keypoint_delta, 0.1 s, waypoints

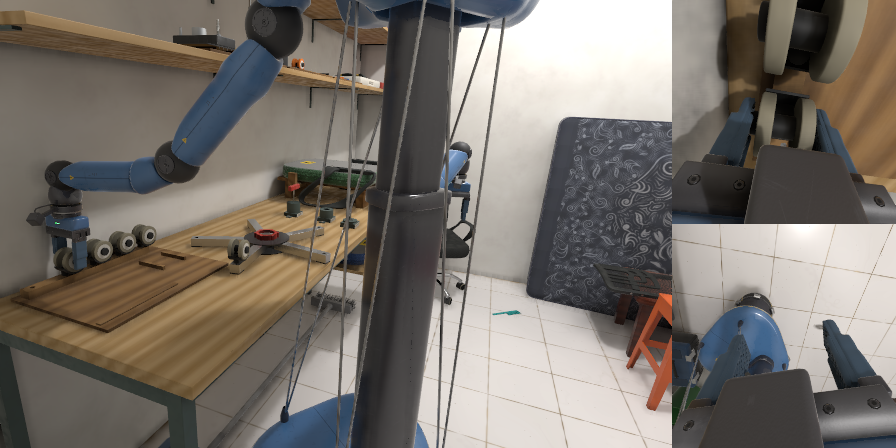R 428 355 1364, 0 100 0, 100 0 -3, 76. L -667 422 960, -2 100 -6, 93 0 -36, 57. Base. Camera 483, 1 29 96, 100 -5 0

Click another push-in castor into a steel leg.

R500500501 L501456502490501504508500495 B500500500
